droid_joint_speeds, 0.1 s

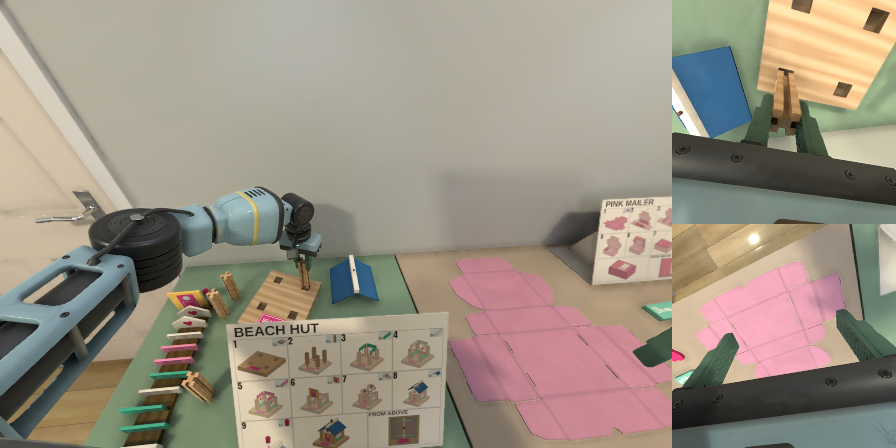R joints 11 80 27 122 92 -112 30, 324 -468 333, 1 -1 -100, 1 100 -1, 110. L joints 103 15 -107 54 97 -73 27, 614 149 136, 0 0 -100, 20 98 0, 25. Torso joints 471. Base. Head 5 38. Camera 156 8 663, 79 7 -62, 9 -100 0

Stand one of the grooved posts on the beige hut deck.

[0.00, -0.01, 0.01, 0.01, 0.00, -0.01, 0.00, 0.00, -0.01, 0.02, -0.01, 0.06, -0.02, 0.02, 0.04, 1.00, 0.000, 0.000, 0.000, 0.00, 0.00, 0.00]
